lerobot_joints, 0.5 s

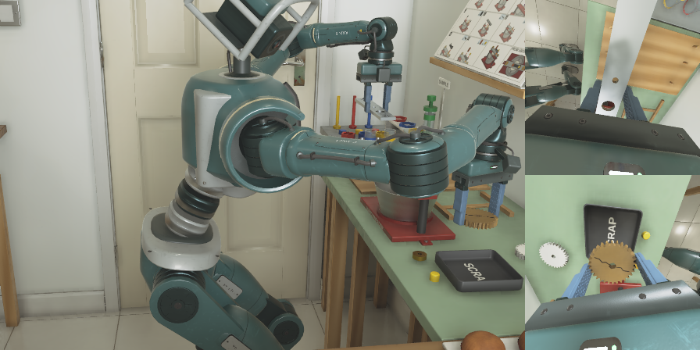R joints 103 57 -94 101 -81 95 -60, 458 -280 123, 0 1 -100, -97 -26 0, 78. L joints 125 51 -104 102 -66 98 -42, 431 242 219, 0 -1 -100, 100 -3 0, 39. Torso joints 264. Base. Camera -144 -1285 579, 16 93 -33, 99 -17 1
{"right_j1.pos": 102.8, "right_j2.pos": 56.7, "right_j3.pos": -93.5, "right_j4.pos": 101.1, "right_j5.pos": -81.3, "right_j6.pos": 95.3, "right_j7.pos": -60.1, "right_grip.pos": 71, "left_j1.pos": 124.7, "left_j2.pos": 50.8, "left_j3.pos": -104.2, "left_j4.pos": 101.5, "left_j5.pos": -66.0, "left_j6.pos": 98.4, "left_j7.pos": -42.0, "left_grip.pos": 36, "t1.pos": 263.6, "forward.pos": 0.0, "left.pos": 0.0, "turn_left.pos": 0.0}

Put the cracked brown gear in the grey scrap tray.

{"right_j1.pos": 96.2, "right_j2.pos": 58.7, "right_j3.pos": -95.6, "right_j4.pos": 100.0, "right_j5.pos": -86.6, "right_j6.pos": 88.9, "right_j7.pos": -66.3, "right_grip.pos": 62, "left_j1.pos": 124.8, "left_j2.pos": 50.8, "left_j3.pos": -104.2, "left_j4.pos": 101.5, "left_j5.pos": -66.1, "left_j6.pos": 98.5, "left_j7.pos": -41.9, "left_grip.pos": 27, "t1.pos": 263.7, "forward.pos": -0.1, "left.pos": 0.0, "turn_left.pos": 0.0}
